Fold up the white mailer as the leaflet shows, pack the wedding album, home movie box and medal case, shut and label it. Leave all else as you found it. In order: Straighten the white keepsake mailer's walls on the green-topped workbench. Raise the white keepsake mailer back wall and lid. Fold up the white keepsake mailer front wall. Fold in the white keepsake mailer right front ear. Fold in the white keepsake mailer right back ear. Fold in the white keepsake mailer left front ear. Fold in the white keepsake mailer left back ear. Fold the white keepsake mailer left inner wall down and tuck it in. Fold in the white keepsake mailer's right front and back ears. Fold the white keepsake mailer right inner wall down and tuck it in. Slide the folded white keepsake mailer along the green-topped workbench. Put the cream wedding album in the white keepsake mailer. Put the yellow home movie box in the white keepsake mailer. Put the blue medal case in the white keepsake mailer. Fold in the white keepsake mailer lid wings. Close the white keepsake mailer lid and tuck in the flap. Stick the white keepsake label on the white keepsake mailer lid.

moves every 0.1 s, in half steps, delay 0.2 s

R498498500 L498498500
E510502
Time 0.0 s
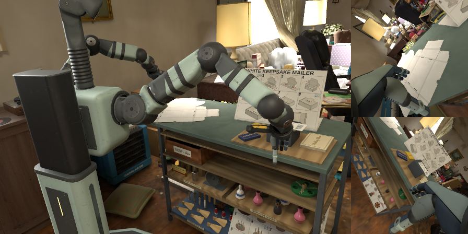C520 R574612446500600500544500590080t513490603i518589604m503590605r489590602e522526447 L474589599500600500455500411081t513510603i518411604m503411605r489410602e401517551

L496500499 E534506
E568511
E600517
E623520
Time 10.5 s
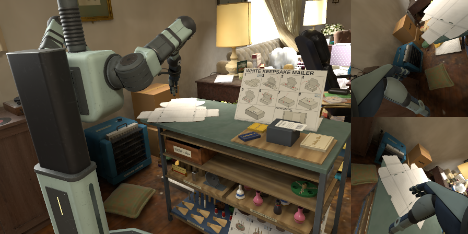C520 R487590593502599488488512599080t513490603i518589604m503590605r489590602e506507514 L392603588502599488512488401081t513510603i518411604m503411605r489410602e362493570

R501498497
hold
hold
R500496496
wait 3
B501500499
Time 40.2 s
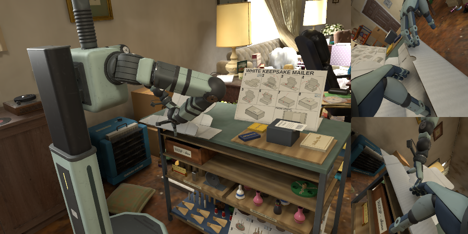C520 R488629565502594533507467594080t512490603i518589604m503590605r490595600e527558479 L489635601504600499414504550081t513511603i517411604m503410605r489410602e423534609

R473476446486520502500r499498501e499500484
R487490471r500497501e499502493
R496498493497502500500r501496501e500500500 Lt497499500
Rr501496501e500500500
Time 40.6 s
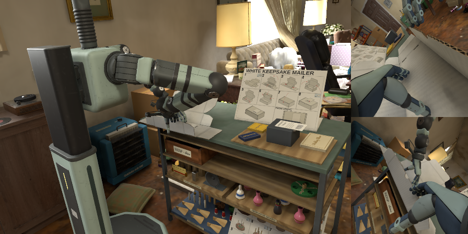C520 R482621554504598518523481595080t512490603i518589604m503590605r488595601e528555476 L488635601504600499413504550081t513510603i517411604m503410606r489410602e423534609

Rr501497501
Lm501497500
hold
R500502500
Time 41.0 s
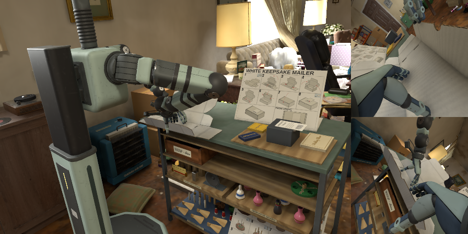C520 R482621553504598517524482595080t512490603i518589604m503589605r489591602e528555476 L488635601504600499413504550081t513511603i517411604m503410606r489410602e423534609

R503504500 Lt497498500
R503504500
hold
Lt497497500
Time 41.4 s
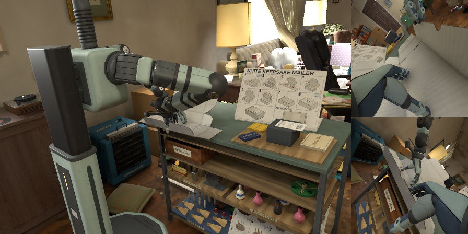C520 R482621553504598517524482595080t512490603i518589604m503589605r489590602e528555475 L488635601504600499413504550081t513511603i517411604m503410605r489410602e423534609

Lt497496500m501498500
hold
Lt496495501
Lt497494501
Lt497493502
Lm501499501
Lt496494501
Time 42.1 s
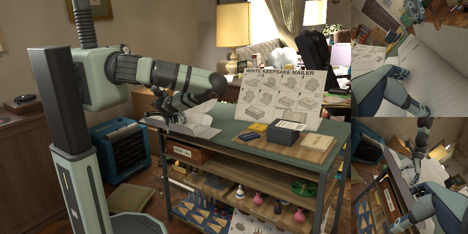C520 R482621553504598517524482595080t512489603i518589604m503589605r489590602e528555475 L488635602503600499413503550081t513510603i517411604m503409605r489410602e424534609

Lm501500501
Lt496495500
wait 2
Lt496496500m501501502
hold
Lm501502502
hold
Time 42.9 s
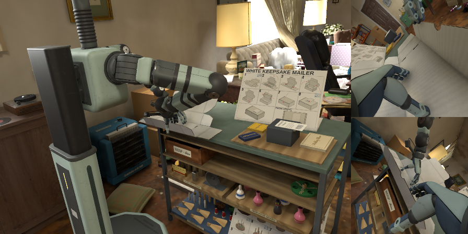C520 R482621553504598517524482595080t512489603i518589604m503589605r489590602e528555475 L488635602503600500413503550081t513510602i517411604m503409605r489410602e424533609

hold
Lm501502502
Lm501503502
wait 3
Lt495495501
Lm501503501
hold
Lm502503501
hold
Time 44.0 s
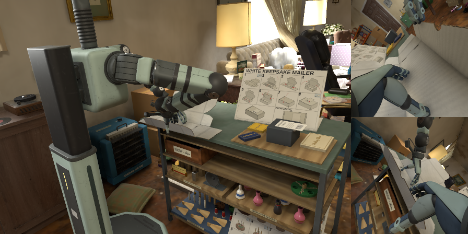C520 R482621553504598517524482595080t512490603i518589604m503589605r489590602e528555475 L488635601504600499413504550081t513511602i517411604m503410605r489410602e423534609

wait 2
R518494500501510510500i500502499m500498500 L492524497
R538486498500518521500t500503501i500498501m500495500r500496500 L492528497
R548482497501522526500t500507501i500495501m500492500r500492500
R548484497503524527500t500510501i500491502m500490501r500490500
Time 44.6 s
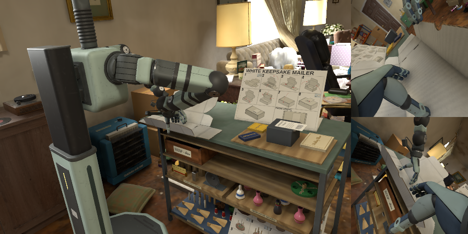C520 R485620553500598518529483594080t512490603i518590604m503588605r489590602e528554474 L489635601504600499413503549081t513511602i517411604m503410605r489410602e424534609

R548484497503524527500t500509501i500491501m500494501r500490500
R547482496501522526500t500505500m500495500r500495500
R548482497501522526500t500504500i500496500m500496500r500496500 Lm501503502
R547488498501522526500t500503500i500496500
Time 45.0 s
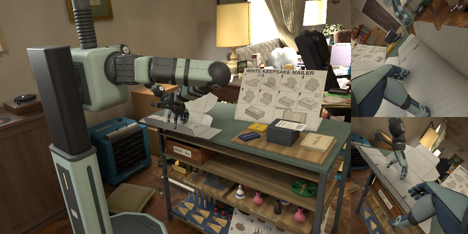C520 R494616552484596521548489587066t513500605i518580606m503578606r489578602e529545467 L489635601504600499413503549081t513511602i517411604m503410605r489410602e424534609

R543504500503522524500i500499500m500499500
R540528502503520521500t501513500i500493501m500496500
R527560506501512513500t500501500i500498500m500499500
R516580512t500507500i500495500m500497500e503540530
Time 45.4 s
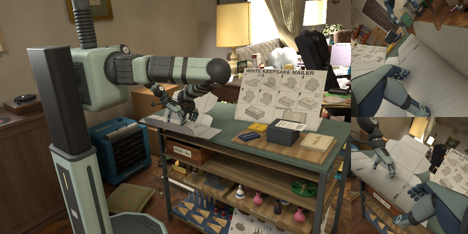C520 R504616551471592527562497578059t513504605i517576606m503575605r489575602e528541460 L489635601504600499413504549081t513511602i517411604m503410605r489410602e424534609

R524560532t500495500i500502500m500501500e505532541
R537524553i500502500
R533492567m500502500
R519478572
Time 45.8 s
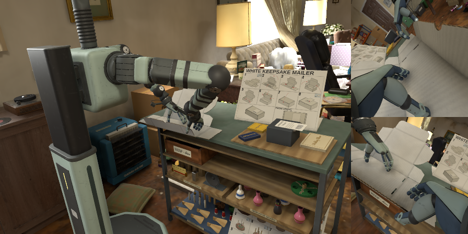C520 R509628556468591528565500576053t513507605i517573606m503573605r489575602e528547466 L489635601504600499413504550081t513511602i517411604m503411605r489410602e424534609

R495478572t500499500 Lm502502502
R470486565
R446496551
R444506531t503501500
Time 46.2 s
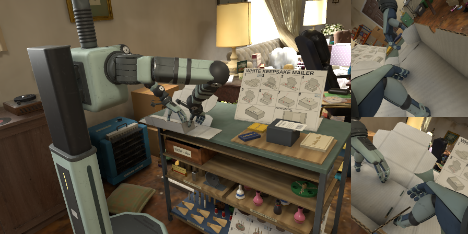C520 R512625569468591528565500576059t511503605i517575606m503574605r489575602e530546478 L489635601504600499413504550081t513511602i517411604m503411605r489410602e424534609

R497504505e498508504
R562498485t504501499e503496465 Lt495494500m501502502
R598500469e504488451
R598508463t500500499e503490449
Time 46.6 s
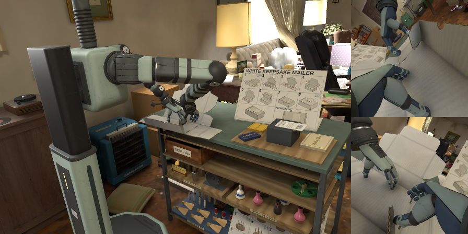C520 R506625575468591528565500576058t513504605i517575606m503575605r489575602e529547487 L489635601504600499413504549081t513511602i517411604m504410605r489410602e424534609

R597514467t499500501e499500460
R595518480e499500484
R587516519e500504527
R569516556t499500500e498512564
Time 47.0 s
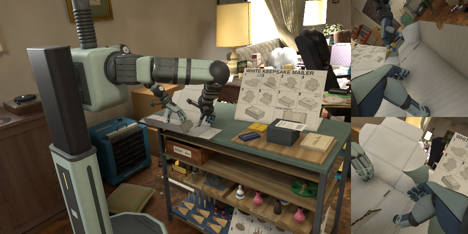C520 R527626568468591528565500576058t514504604i517575606m503575605r489575602e530545477 L488635601504600499413504549081t513511602i517411604m503410605r489410602e423534609

R519514575e493516570
R471510569499500499500e491516559
R448504523e498504518 Lm501503502
R445494477e504494475
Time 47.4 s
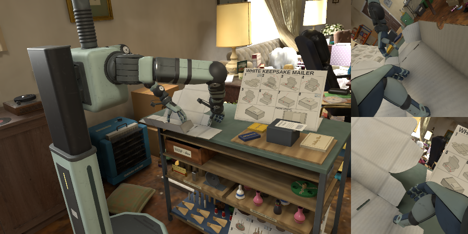C520 R536630579467590528565500576058t513504605i517575606m503575605r489575602e529547487 L489635602504600499413504549081t513511602i517411604m504410605r489410602e423534609

R441480461
R436472474i500499500
R435476502i501498500
R436484528
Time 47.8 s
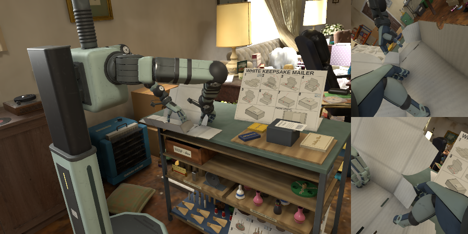C520 R524627576468591528565500576058t513504605i517576606m503575605r489575602e530547485 L489635601504600499413504550081t512511602i517411604m504410605r489410602e423534609

R445498549
R459510553
R488506505
R517494450e509494444
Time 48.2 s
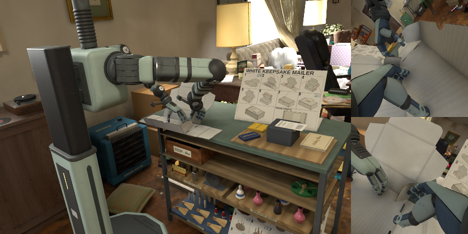C520 R512624582468591528565500576058t513504605i517574606m503575605r489575602e529545490 L489635601504600499413504550081t512510602i517411604m503410605r489410602e423534609

R540488424i500500499e510488416
R547484426501500501500e505486418 Lm501504501
R547470439i500501500e501478424
R539452454
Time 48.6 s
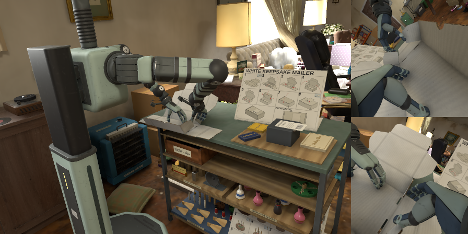C520 R515624575469591528565499576057t513504605i518574605m503575605r489575602e530545483 L488635601504600499413504550081t512510602i517411604m503410605r489410602e423534609

R523432472 Lt496495501
R506424486
R499450496 Lm501503502
hold
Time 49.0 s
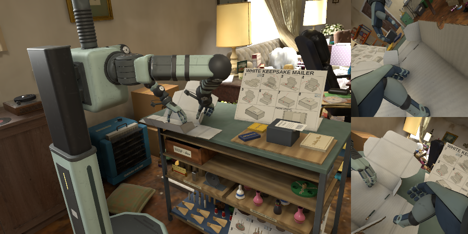C520 R523611564468591528565499576058t513504605i518575605m503575605r489575602e530539469 L489635601504600499413503550081t512511602i517411604m503410605r489410602e424534609

hold
hold
hold
hold
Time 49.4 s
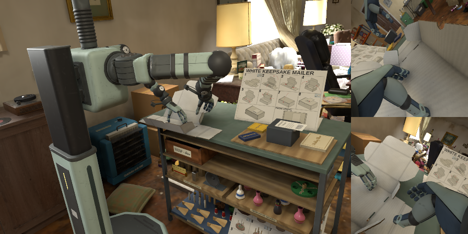C520 R523607563468591528565499576058t513504605i518575605m503575605r489575602e529536467 L489635601504600499413503550081t512511602i517411604m503411605r489410602e424534609

R500500503
hold
Lt497495501m501502503
hold
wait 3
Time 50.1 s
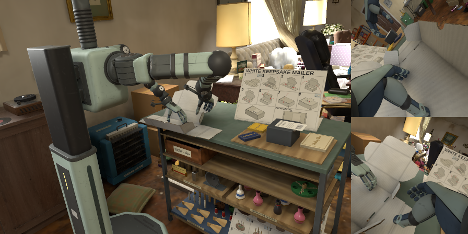C520 R523607563468591528565499576058t513504605i518575605m503575605r489575602e530536467 L489635601504600499413504550081t512511602i517411604m503411606r489410602e423534609

Lm501502501
hold
Lm501501501
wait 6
Lt497495500
Lm501500501
hold
hold
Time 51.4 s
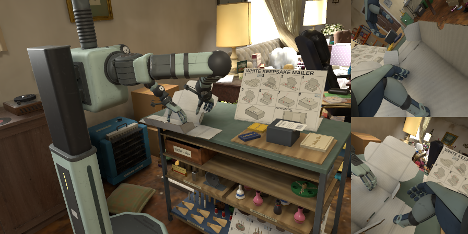C520 R523607563468591528565499576058t513504605i518575605m503575605r489575602e530536467 L489635601504600499413504550081t512511602i517411604m503411605r489410602e423534609

Lm501501501
hold
hold
Lt498495501
hold
Lm501502502
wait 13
Lm500502502
R497502505499494499500t500496500i500503500m500504500r500504500 L486508499500500506500t499488503i500503501m500504501r500504500
R492504515499480493500t500493500i500507500m500507500r500507500 L476464500500498506500t500487502i500506501m500507500r500507500
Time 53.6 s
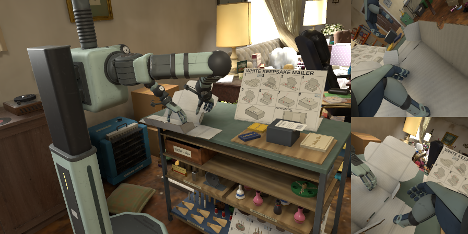C520 R523607563468591528565499576058t513504605i518575605m503575605r489575602e530536467 L489635601504600499413504550081t513511602i517411604m504410605r489410602e424534609

R486504520501468489500t500490500i500509500m500510500r500509500 L469424501497492503500t501489502i500509501m501512500r500510500
R482500522501464486500t500490499i499508500m500510500r500508500 L460400503494482500500t501494500i500510500m500511499r500510500e449408518
R478500520501462486500t500493498i500506499m500508499r500507500 L450416502492472500500i500504500m500505500r500506500
R482502522501464486500t500496499i500504499m500505500r500506500 L452444500487466498500i500504500m500505500r500504500
